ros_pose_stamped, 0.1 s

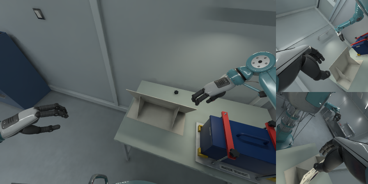R 441 -266 1100, 11 8 -99, -21 98 5, 42, tips 15 18 124, 21 75 126, 4 75 126. L 296 290 1139, 40 -51 -76, -52 56 -64, 40, tips 15 -20 124, 22 -74 125, 4 -74 125. Base. Head 3 48. Camera 104 5 1520, 67 3 -74, 5 -100 0
right_pose: {position: {x: 0.4411, y: -0.2660, z: 1.0998}, orientation: {x: -0.104, y: 0.992, z: 0.032, w: 0.061}}
right_gripper: {position: 0.0416}
right_thumb: {thumb_x: 0.0152, thumb_y: 0.0184, thumb_z: 0.1242}
right_index: {index_x: 0.0208, index_y: 0.0746, index_z: 0.1257}
right_middle: {middle_x: 0.0040, middle_y: 0.0755, middle_z: 0.1256}
left_pose: {position: {x: 0.2965, y: 0.2901, z: 1.1394}, orientation: {x: -0.336, y: 0.877, z: -0.328, w: 0.103}}
left_gripper: {position: 0.0398}
left_thumb: {thumb_x: 0.0153, thumb_y: -0.0195, thumb_z: 0.1239}
left_index: {index_x: 0.0215, index_y: -0.0741, index_z: 0.1249}
left_middle: {middle_x: 0.0038, middle_y: -0.0745, middle_z: 0.1255}
base: {forward: 0.0000, left: 0.0000, turn_left: 0.000}
head: {pan: 0.051, tilt: 0.837}

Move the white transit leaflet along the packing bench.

right_pose: {position: {x: 0.4415, y: -0.2667, z: 1.0997}, orientation: {x: -0.104, y: 0.992, z: 0.033, w: 0.061}}
right_gripper: {position: 0.0418}
right_thumb: {thumb_x: 0.0154, thumb_y: 0.0185, thumb_z: 0.1245}
right_index: {index_x: 0.0207, index_y: 0.0748, index_z: 0.1258}
right_middle: {middle_x: 0.0040, middle_y: 0.0757, middle_z: 0.1257}
left_pose: {position: {x: 0.2972, y: 0.2896, z: 1.1393}, orientation: {x: -0.336, y: 0.877, z: -0.328, w: 0.103}}
left_gripper: {position: 0.0401}
left_thumb: {thumb_x: 0.0154, thumb_y: -0.0193, thumb_z: 0.1239}
left_index: {index_x: 0.0215, index_y: -0.0742, index_z: 0.1249}
left_middle: {middle_x: 0.0038, middle_y: -0.0748, middle_z: 0.1248}
base: {forward: 0.0062, left: -0.0257, turn_left: 0.124}
